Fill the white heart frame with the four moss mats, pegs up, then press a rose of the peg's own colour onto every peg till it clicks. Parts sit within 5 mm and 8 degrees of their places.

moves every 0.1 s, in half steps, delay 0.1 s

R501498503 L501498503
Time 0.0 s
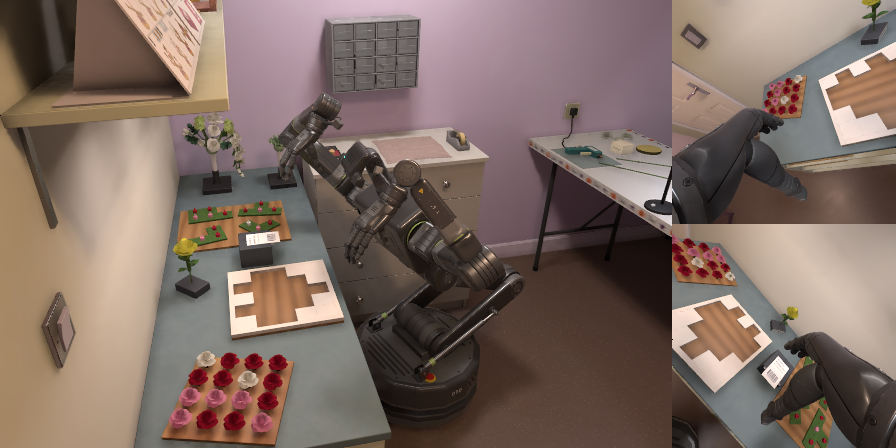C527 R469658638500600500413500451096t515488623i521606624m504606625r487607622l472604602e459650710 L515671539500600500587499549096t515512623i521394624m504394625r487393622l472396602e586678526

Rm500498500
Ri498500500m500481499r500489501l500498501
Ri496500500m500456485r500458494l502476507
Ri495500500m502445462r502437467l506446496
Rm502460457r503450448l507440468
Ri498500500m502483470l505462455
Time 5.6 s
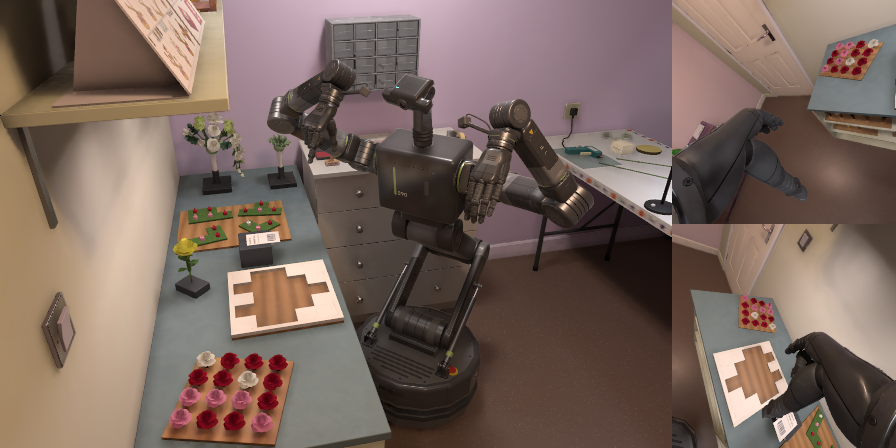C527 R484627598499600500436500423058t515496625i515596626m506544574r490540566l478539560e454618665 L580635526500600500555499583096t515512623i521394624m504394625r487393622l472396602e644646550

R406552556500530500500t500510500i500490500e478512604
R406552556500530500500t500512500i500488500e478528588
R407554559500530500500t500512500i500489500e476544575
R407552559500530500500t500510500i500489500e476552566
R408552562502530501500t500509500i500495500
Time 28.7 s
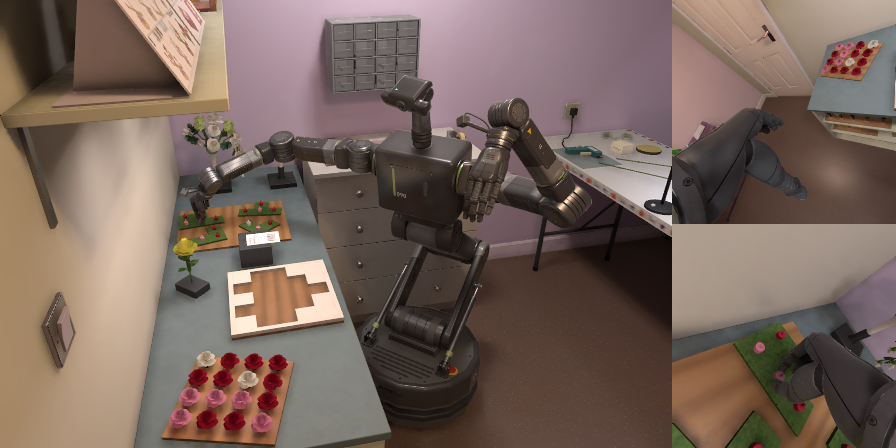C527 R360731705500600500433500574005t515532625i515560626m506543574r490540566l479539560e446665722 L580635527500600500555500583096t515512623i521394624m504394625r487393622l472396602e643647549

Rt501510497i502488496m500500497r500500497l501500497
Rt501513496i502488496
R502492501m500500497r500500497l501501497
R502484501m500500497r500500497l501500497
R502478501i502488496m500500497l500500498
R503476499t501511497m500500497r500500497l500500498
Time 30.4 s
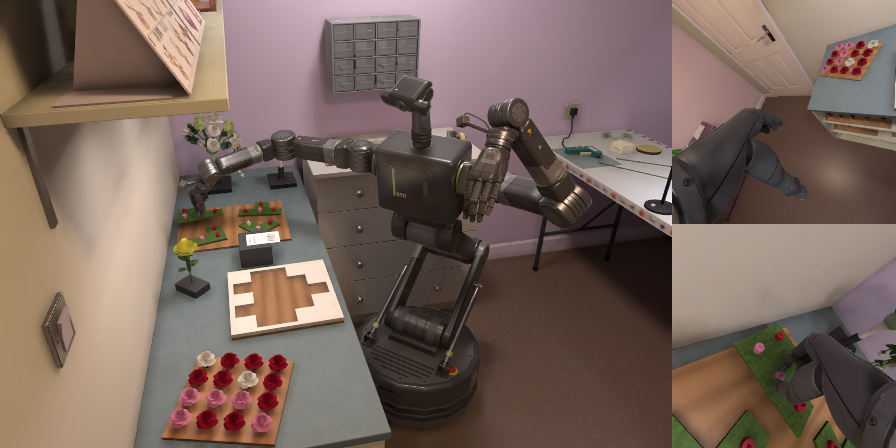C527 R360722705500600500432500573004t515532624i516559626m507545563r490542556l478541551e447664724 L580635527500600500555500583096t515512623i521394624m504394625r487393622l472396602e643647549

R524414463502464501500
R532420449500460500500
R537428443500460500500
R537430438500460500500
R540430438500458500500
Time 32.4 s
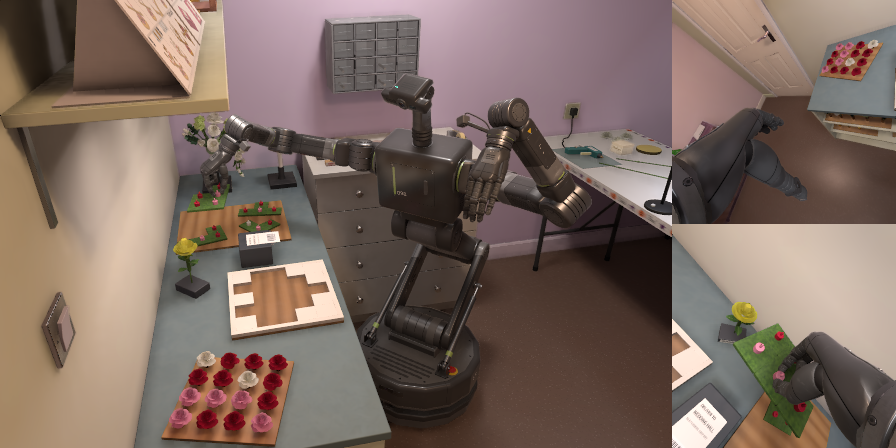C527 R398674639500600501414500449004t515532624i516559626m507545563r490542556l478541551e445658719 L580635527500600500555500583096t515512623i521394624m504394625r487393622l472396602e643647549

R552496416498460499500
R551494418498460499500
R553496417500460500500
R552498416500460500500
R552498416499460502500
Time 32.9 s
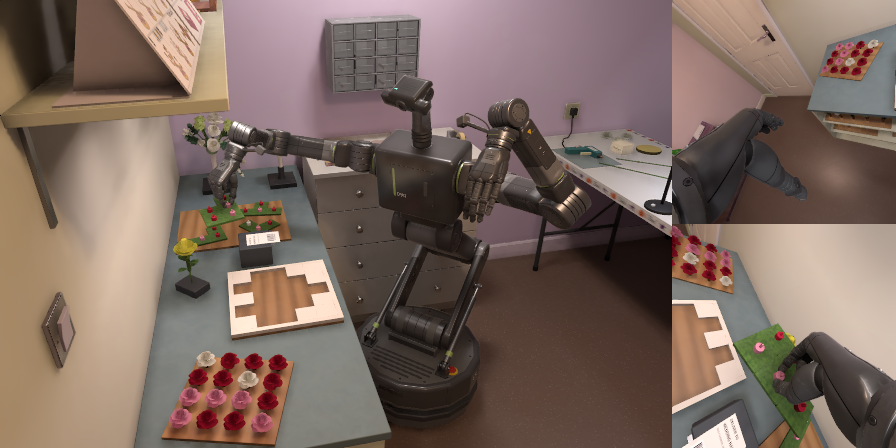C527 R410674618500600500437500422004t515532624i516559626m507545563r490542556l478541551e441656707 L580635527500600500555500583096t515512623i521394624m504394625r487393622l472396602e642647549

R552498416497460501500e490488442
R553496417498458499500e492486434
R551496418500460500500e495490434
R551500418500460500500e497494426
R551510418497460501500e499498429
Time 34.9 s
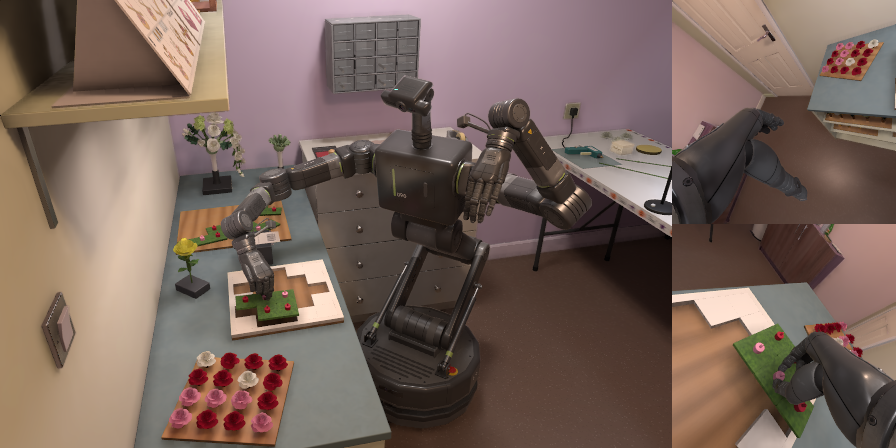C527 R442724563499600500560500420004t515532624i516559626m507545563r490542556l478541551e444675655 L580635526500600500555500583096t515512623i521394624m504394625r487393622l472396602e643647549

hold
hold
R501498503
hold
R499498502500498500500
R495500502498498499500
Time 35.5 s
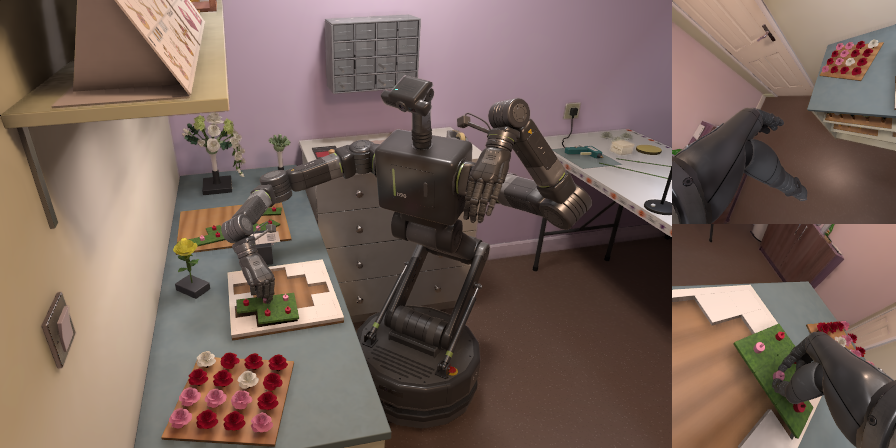C527 R442725563500600500560500420004t516532624i516559626m507545563r490543556l478541551e444677656 L580635527500600500555500583096t515512623i521394624m504394625r487393622l472396602e643647549

R494500503496498495500
R491502504494498494500
R493504505
R496510503498498499500
R502512501
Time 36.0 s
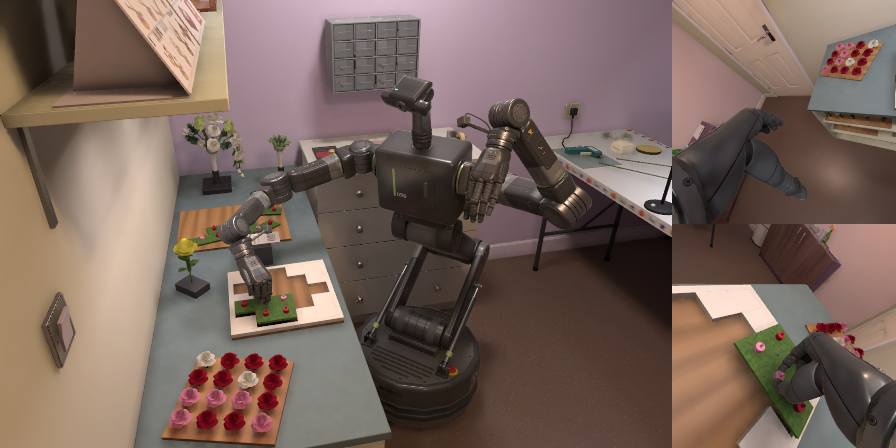C527 R440726564502600497562496422004t516532624i516559626m507545563r490543556l478541551e444678656 L580635527500600500555500583096t515512623i521394624m504394625r487393622l472396602e643647549

R502512501
R501514503
R499516502
R501514503
hold
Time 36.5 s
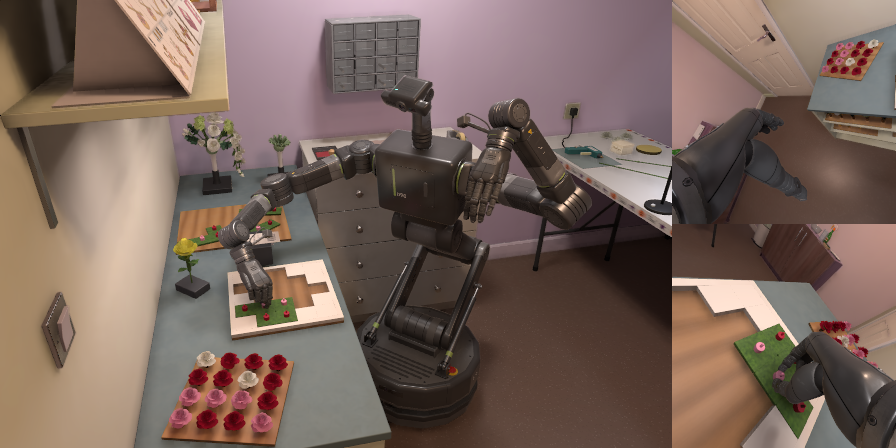C527 R440730564502600497562496422004t516532624i516559626m507545563r490543556l478541551e445680655 L580635527500600500555500583096t515512623i521394624m504394625r487393622l472396602e643647549

R501500503
hold
L501498503
Rt501508497i502491497
Rt500503499i500497499
R500498500t500499500i500501500
Rt500499500
Rt500498500i500502500
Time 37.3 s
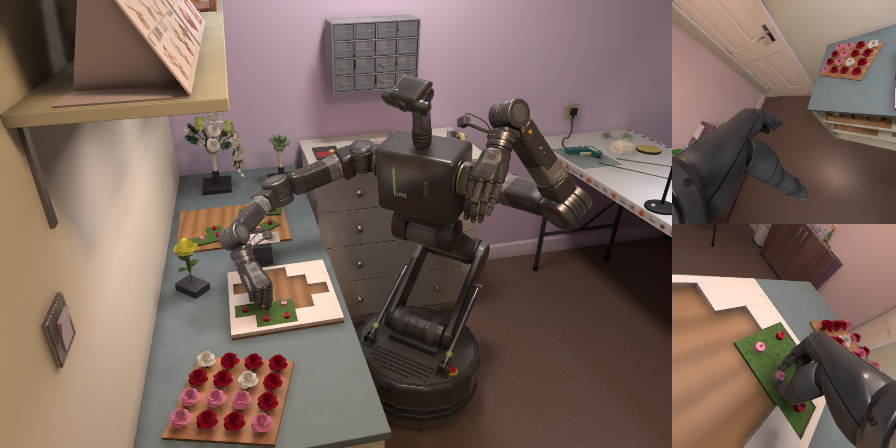C527 R440732564502600497562496422005t516532624i516560626m507545563r490543556l478541551e445681655 L580635527500600500555500583096t515512623i521394624m504394625r487393622l472396602e643647549

R501498503t500498500i499502500
Rt500494500i499507499m500500502r500499501l500499501
Rt500491500i500508499r500500503l500499504
Rt500490500i500506500m500499507r500500504l500499503
Rm500499504r500499503l501499505
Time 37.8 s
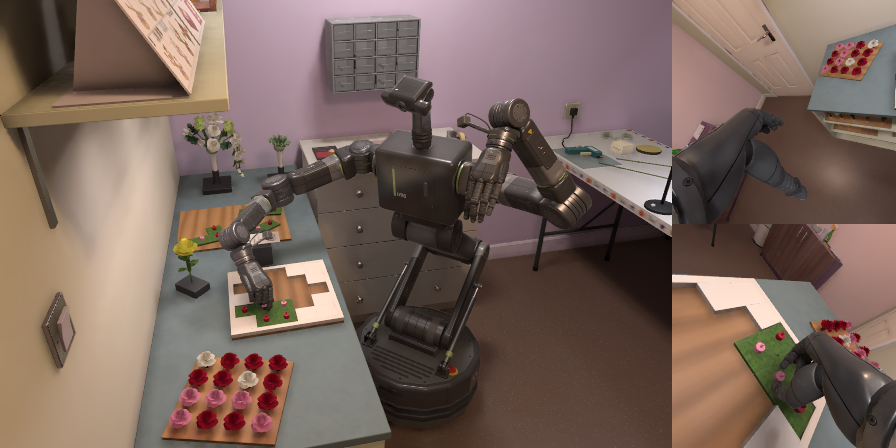C527 R440732564502600497562496422017t515524624i515568625m507545565r490543558l478540554e445681655 L580635527500600500555500583096t515512623i521394624m504394625r487393622l472396602e643647549

Rt500495500m500500506r500497504l501499504
Rm500500502r500498504l501499504
R501494503t499499501m500500502r500499505
R501478503m499500502r500500502
R499458502t500503500r500500502e495476502
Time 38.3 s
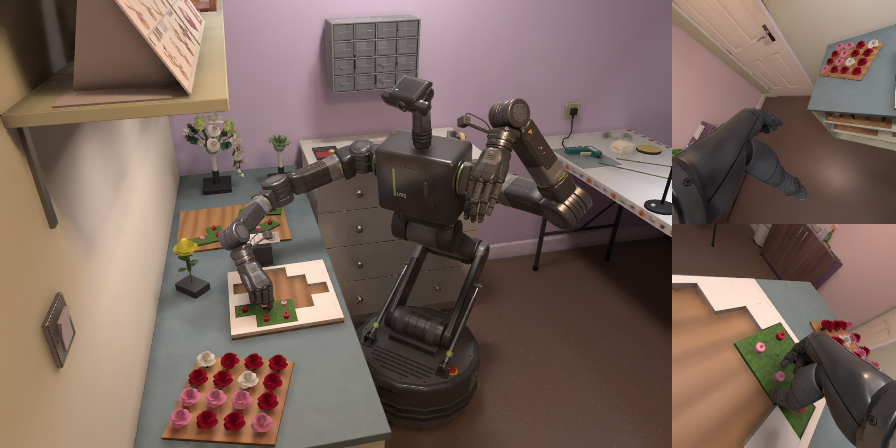C527 R440731564502600497562496422023t515519625i515569626m507544571r490540565l479539559e445681655 L580635527500600500555500583096t515512623i521394624m504394625r487393622l472396602e643647549

R499432502500506500500t500505500m500500502
R501416507500512500500m500500502
R497414523500524500500t500503500
R490428544501534498500
R484448564501540498500
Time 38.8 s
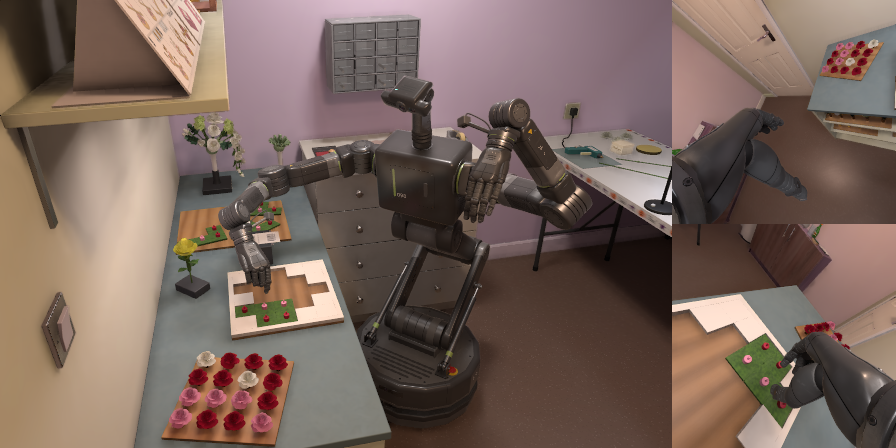C527 R440716565502600496556496417018t515523625i515570626m506543574r490540566l479539559e442673660 L580635527500600500555500583096t515512623i521394624m504394625r487393622l472396602e643647549

R483466575501540498500
R482474581501540498500e484476598
R482476581503538499500
R481474583503540499500
R481476583503540499500
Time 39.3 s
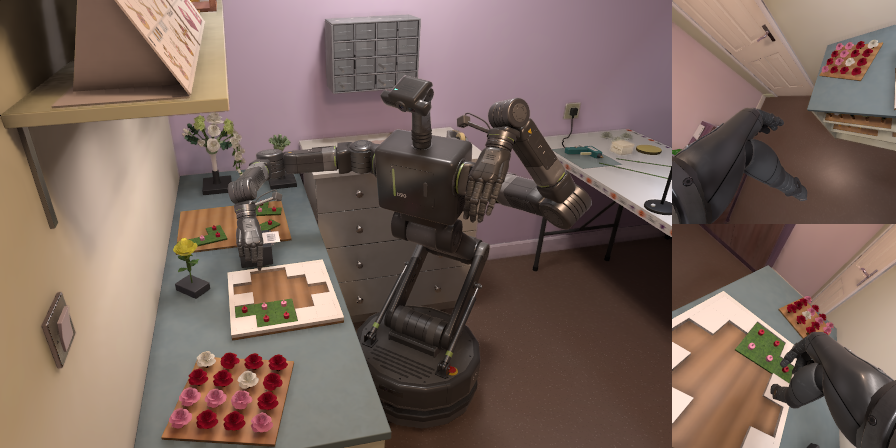C527 R435707583502600497524496403018t515524625i515570626m506543574r490540566l479539559e437667684 L580635527500600500555500583096t515512623i521394624m504394625r487393622l472396602e643647549

R481476583501540498500
R482478581501538498500
R481480583501540498500
R481482583503540499500
R481484583503540499500
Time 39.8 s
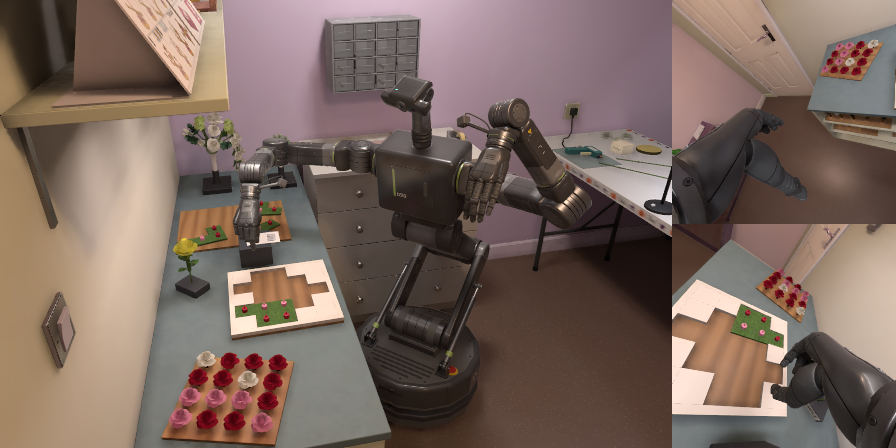C527 R431701604502600497490497401017t515524625i515570626m506543574r490540566l479539559e440664706 L580635527500600500555500583096t515512623i521394624m504394625r487393622l472396602e643647549

R481486583503540499500
R481490583503540499500
R480492584502540501500
R482496585502538501500
R482498585501538498500
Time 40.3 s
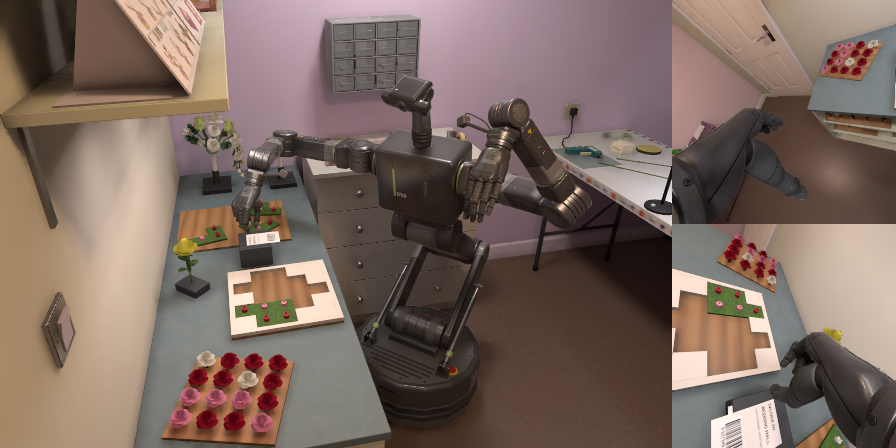C527 R426699624501600498456499410017t515524625i515570626m506543574r490540566l479539559e447662724 L580635527500600500555500583096t515512623i521394624m504394625r487393622l472396602e642647549

R482498584501540498500
R481496583503540499500
R481496583502540501500
R481496583502540501500e542502549
R482498584502540501500
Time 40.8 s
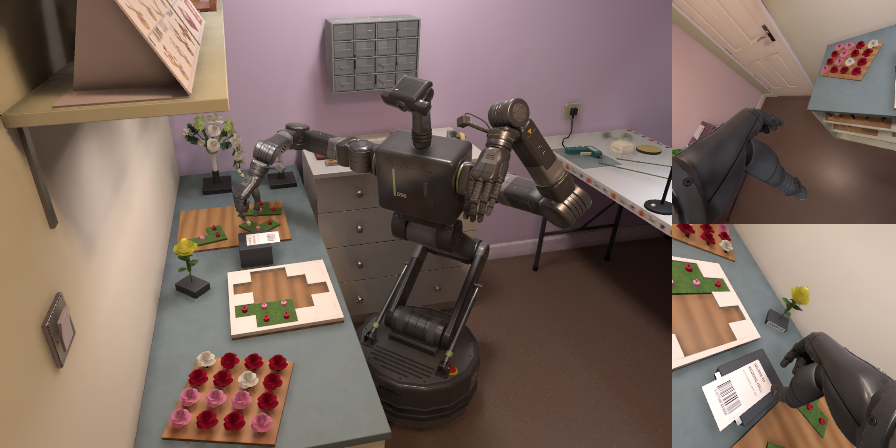C527 R420699648501600498426499433017t515524625i515570626m506543574r490540566l479539559e457661739 L580635527500600500555500583096t515512623i521394624m504394625r487393622l472396602e642647549

R481500583502538501500
R480504584503538499500
R480506584503540499500
R482508581500540500500
R482514581500540500500e539500528
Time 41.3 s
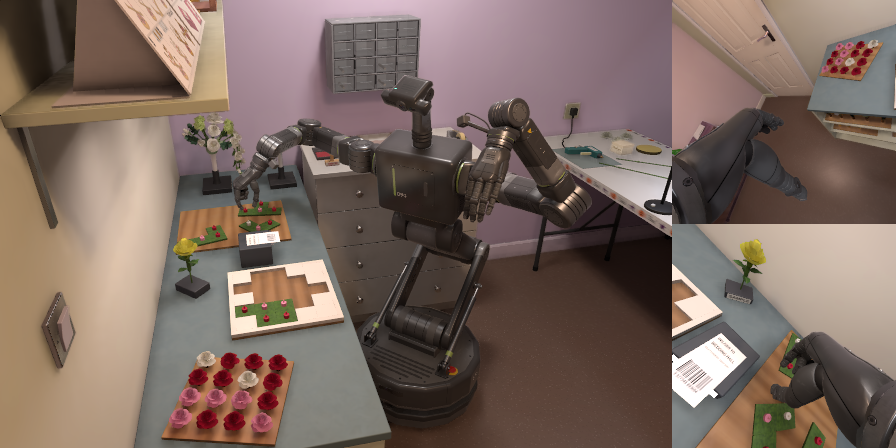C527 R415700669500600499407500462017t515524625i515570626m506543574r490540566l479539559e469660750 L580635527500600500555500583096t515512623i521394624m504394625r487393622l472396602e643647549

R481522578502540501500e536502526
R479528577502540501500e533498522
R481534574502540501500e527496517
R483542570502540501500e524498515
R486552560502540501500e512500507
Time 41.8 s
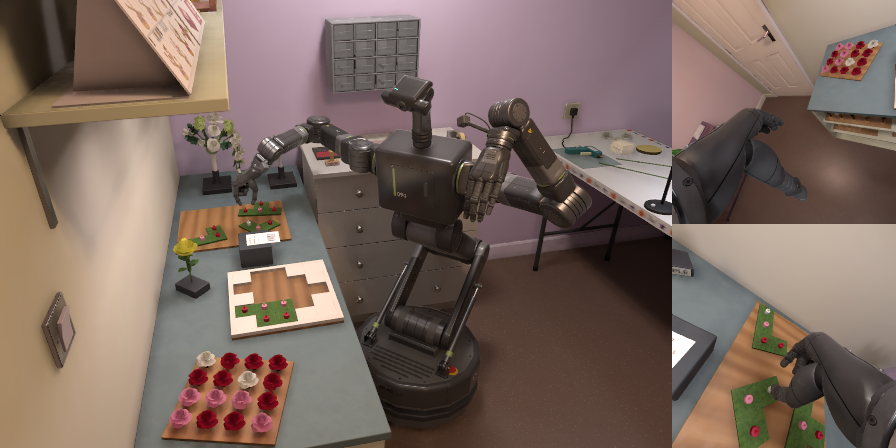C527 R410707688500600499400500496017t515524625i515570626m506543574r490540566l479539559e478660756 L580635527500600500555500583096t515512623i521394624m504394625r487393622l472396602e643647549

R490560549502536501500
R495560527500526500500
R499550511500514500500
R499530502
R500510500502502501500
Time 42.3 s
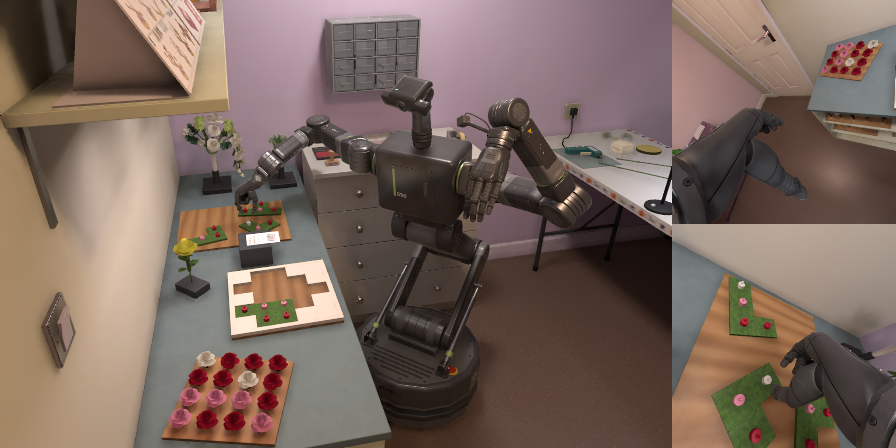C527 R409720697500600499402500519017t515524625i515570626m506543574r490540566l479539559e479660757 L580635527500600500555500583096t515512623i521394624m504394625r487393622l472396602e643647549

hold
hold
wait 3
R499500497
hold
hold
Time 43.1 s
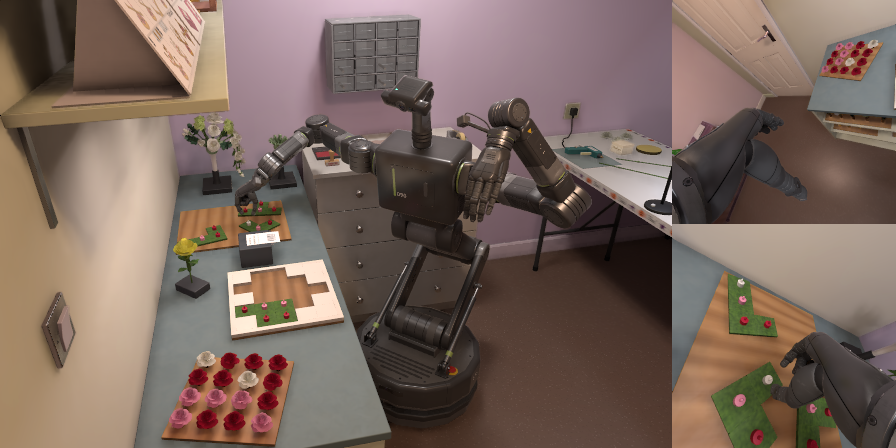C527 R408721697499600500402499520017t515524625i515570626m506543574r490540566l479539559e478660756 L580635527500600500555500583096t515512623i521394624m504394625r487393622l472396602e643647549

hold
R503512499
R503528499501500498500
R503538499
R503538499t500503500i500496500
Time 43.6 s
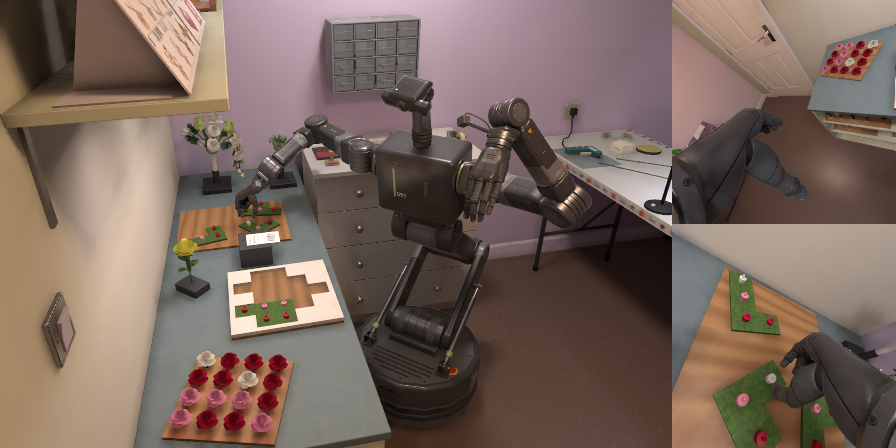C527 R409725697500600501402500520017t515524625i515570626m506543574r490540566l479539559e477659756 L580635527500600500555500583096t515512623i521394624m504394625r487393622l472396602e643647549

R503530499t500506500i500494500
R501522498i500494500
R500510500t500505500i500494500e501508503
Rt500505500i501493500
Rt500505500i501493500
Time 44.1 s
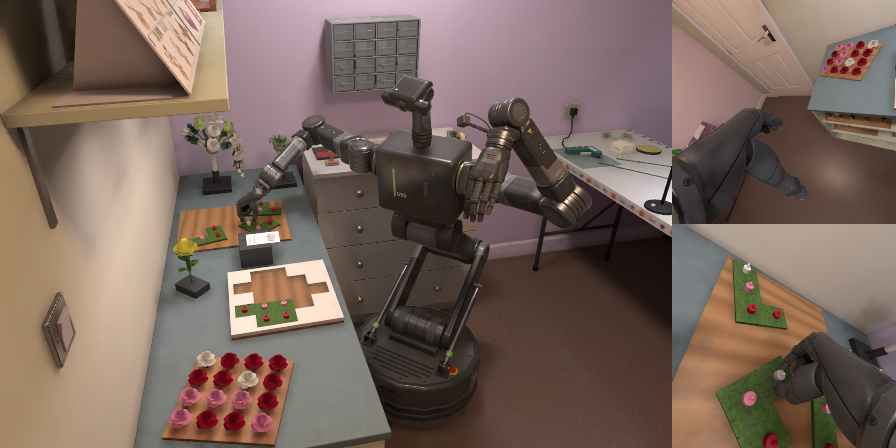C527 R409732697500600501402500520008t515530625i515563626m506544574r490540566l479539559e476660755 L580635527500600500555500583096t515512623i521394624m504394625r487393622l472396602e643647549

R502498501500500500500t500503500i500497500
Rt500505498i500494498
Rt500509497i501490496m500500497r500500498l500501498
Rt501512496i502487495r500500497l501500497
R501490498t501513496m500500497r500500497l501501497
R501476498i502489496m500500497r500500497l501501498
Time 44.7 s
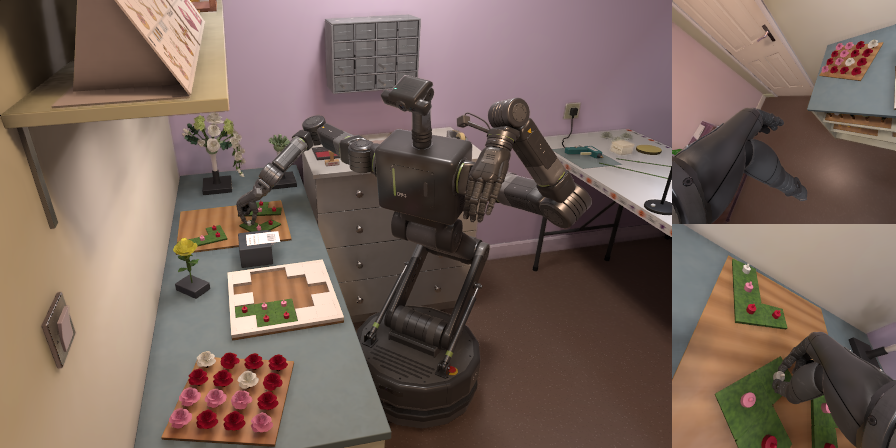C527 R409732697500600500402500520004t515532625i516559626m506544572r490540565l478540558e476661755 L580635527500600500555500583096t515512623i521394624m504394625r487393622l472396602e643647549

R501454498500498500500t501512496m500500497r500500497l500500498
R501428498500496500500m500500497r500500497l500500498
R503414495500486500500
R503414490500474500500m500500497r500501497l500501498
R506424480500464500500e518502509
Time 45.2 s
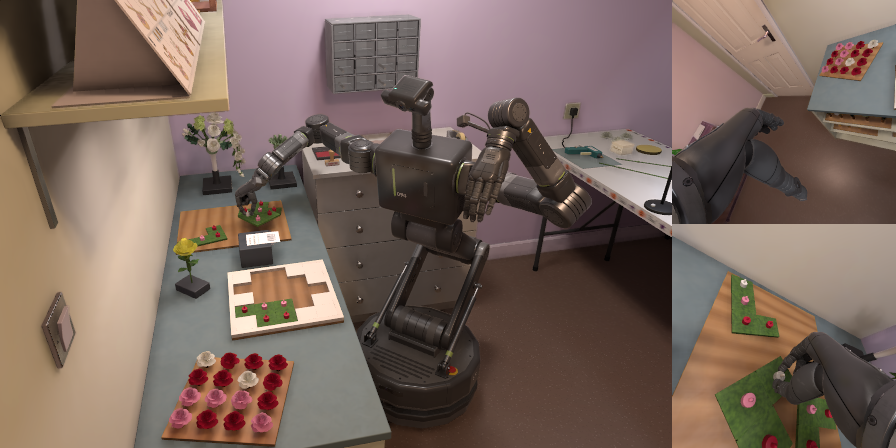C527 R409719696500600500401500516004t515532624i516559625m506544568r490540560l479540554e479659757 L580635527500600500555500583096t515512623i521394624m504394625r487393622l472396602e643647549

R509430466498460499500
R512442452498458499500m500500497r500501498l500501498
R514454440500458500500
R517470430500460500500
R519478426500462500500m500501499r500501499
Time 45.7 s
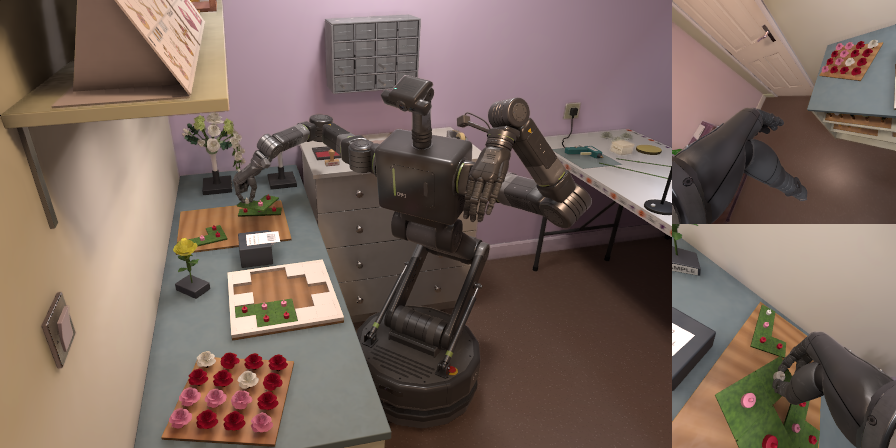C527 R411704689500600500401500486004t515532624i516559625m506544564r490541557l478541552e480659757 L580635527500600500555500583096t515512623i521394624m504394625r487393622l472396602e643647549

R518484424500460500500
R518488424500460500500
R519492426498460499500e462510473
R520492424498460499500e460514469
R519492426500460500500e459510467
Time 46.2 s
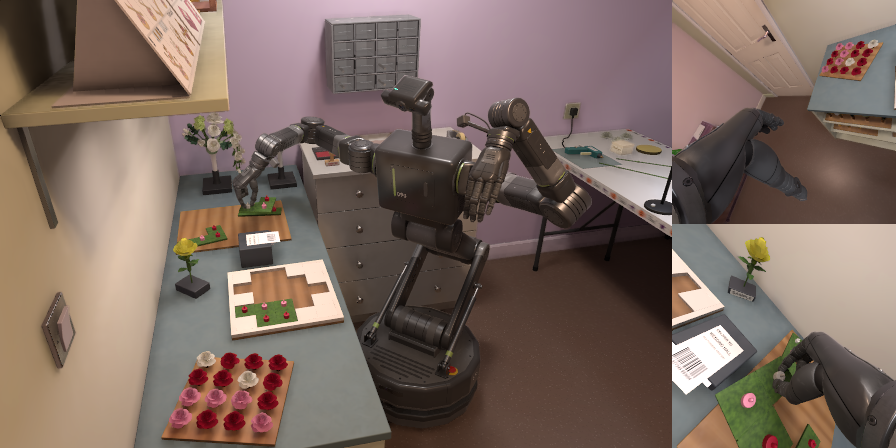C527 R415700668500600500414501450005t515532624i516559625m506545563r490542556l478542551e471660751 L580635527500600500555500583096t515512623i521394624m504394625r487393622l472396602e643647549

R520494424500460500500
R520496424500462500500
R520498424498462499500
R520498424497460501500
R519496426497460501500
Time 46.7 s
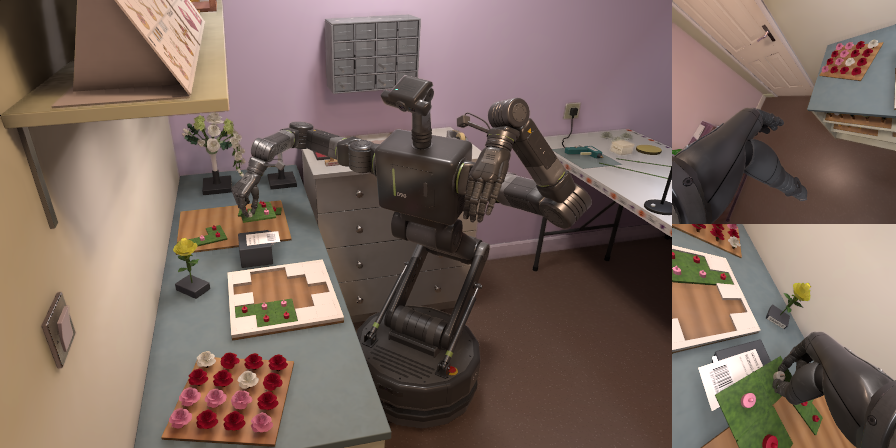C527 R419699651500600501433501426005t515532624i516559625m506545563r490542556l478542551e460661742 L580635527500600500555500583096t515512623i521394624m504394625r487393622l472396602e643647549

R520496424500460500500
R520498424500460500500
R520498424500460500500
R521498427500460500500
R522498425500462500500
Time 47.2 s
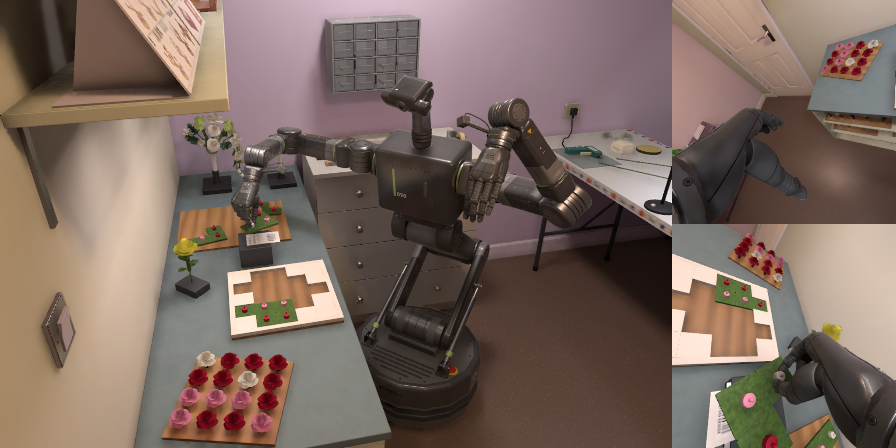C527 R424699630500600500466500406005t515532624i516559625m506545563r490542556l478542551e450662728 L580635527500600500555500583096t515512623i521394624m504394625r487393622l472396602e643647549

R522498425500460500500
R520498424498460499500
R519500426497460501500
R521504427499462502500
R520508429499462502500e481502424
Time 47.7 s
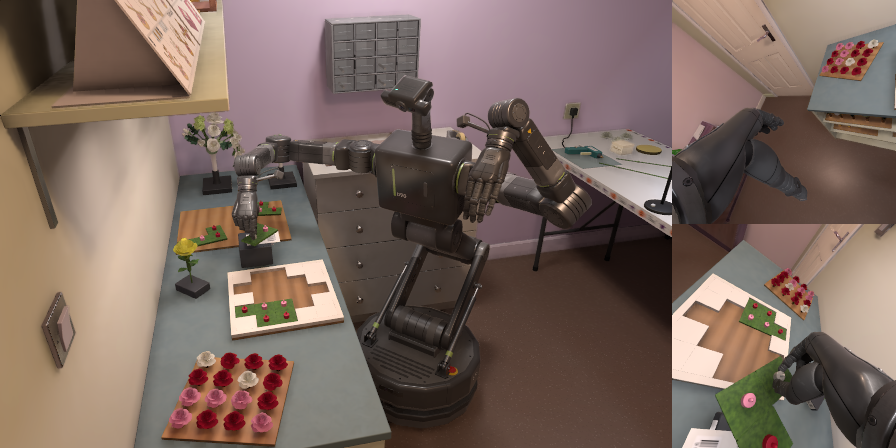C527 R429699611500600500500500400005t515532624i516559625m506545563r490542556l478542551e441664710 L580635527500600500555500583096t515512623i521394624m504394625r487393622l472396602e643647549

R520512429500462500500
R520516429500460500500
R521524432500460500500
R518530432497460501500
R516536436497460501500
